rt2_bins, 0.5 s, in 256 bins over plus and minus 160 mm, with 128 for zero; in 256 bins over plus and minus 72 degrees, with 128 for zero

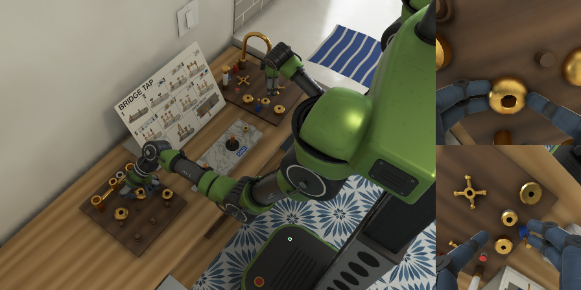R 494 -309 117, 0 0 -100, -69 72 0, 52, tips 0 -35 145, 12 34 147, -12 34 147. L 602 319 13, 4 9 -100, 41 91 10, 42, tips 0 30 129, 12 -29 129, -12 -30 129. Base. Camera -10 644 1262, 35 -44 -83, -78 -62 0

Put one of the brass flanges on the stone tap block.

0 128 128 128 128 128 128 151 128 128 128 128 128 128 128 128 128 129 126 139 127 128 128 204 128 125 126 128 131 127 128 131 127 128 128 128
